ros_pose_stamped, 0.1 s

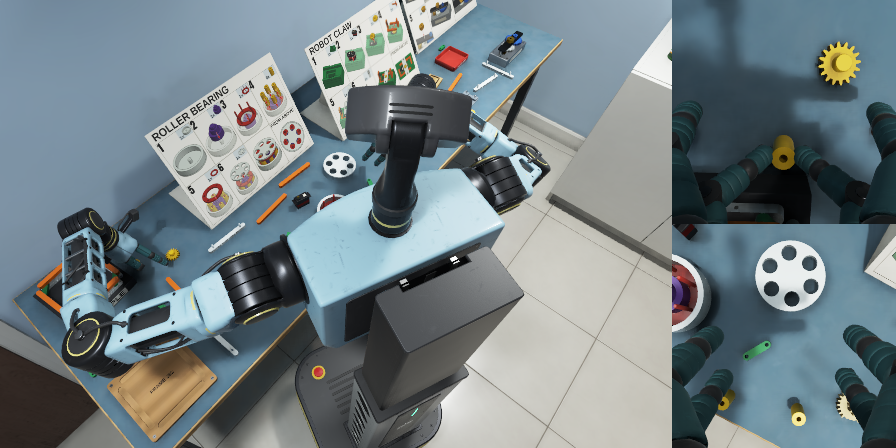R 460 -218 130, 25 32 -91, 80 -61 1, 84, tips 19 -50 131, 19 50 131, -19 49 131, -19 -49 131. L 454 460 38, 14 -22 -97, -84 -55 0, 112, tips 19 66 131, 19 -66 131, -19 -15 130, -19 15 130. Base. Camera -254 242 1030, 49 -23 -84, -43 -90 0
right_pose: {position: {x: 0.4601, y: -0.2184, z: 0.1296}, orientation: {x: -0.876, y: -0.434, z: -0.188, w: 0.090}}
right_gripper: {position: 0.0838}
right_thumb: {thumb_x: 0.0186, thumb_y: -0.0502, thumb_z: 0.1311}
right_index: {index_x: 0.0186, index_y: 0.0498, index_z: 0.1310}
right_middle: {middle_x: -0.0186, middle_y: 0.0487, middle_z: 0.1315}
right_ring: {ring_x: -0.0186, ring_y: -0.0487, ring_z: 0.1311}
left_pose: {position: {x: 0.4537, y: 0.4604, z: 0.0384}, orientation: {x: 0.872, y: -0.471, z: 0.115, w: 0.063}}
left_gripper: {position: 0.1117}
left_thumb: {thumb_x: 0.0186, thumb_y: 0.0663, thumb_z: 0.1309}
left_index: {index_x: 0.0186, index_y: -0.0657, index_z: 0.1309}
left_middle: {middle_x: -0.0186, middle_y: -0.0154, middle_z: 0.1298}
left_ring: {ring_x: -0.0186, ring_y: 0.0147, ring_z: 0.1296}
base: {forward: 0.0000, left: 0.0000, turn_left: 0.000}

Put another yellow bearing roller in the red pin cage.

right_pose: {position: {x: 0.4601, y: -0.2184, z: 0.1297}, orientation: {x: -0.876, y: -0.434, z: -0.188, w: 0.090}}
right_gripper: {position: 0.0839}
right_thumb: {thumb_x: 0.0186, thumb_y: -0.0501, thumb_z: 0.1307}
right_index: {index_x: 0.0186, index_y: 0.0501, index_z: 0.1310}
right_middle: {middle_x: -0.0186, middle_y: 0.0495, middle_z: 0.1310}
left_pose: {position: {x: 0.4516, y: 0.4494, z: 0.0784}, orientation: {x: 0.874, y: -0.467, z: 0.115, w: 0.063}}
left_index: {index_x: 0.0186, index_y: -0.0653, index_z: 0.1313}
left_middle: {middle_x: -0.0186, middle_y: -0.0021, middle_z: 0.1244}
left_ring: {ring_x: -0.0186, ring_y: 0.0014, ring_z: 0.1242}
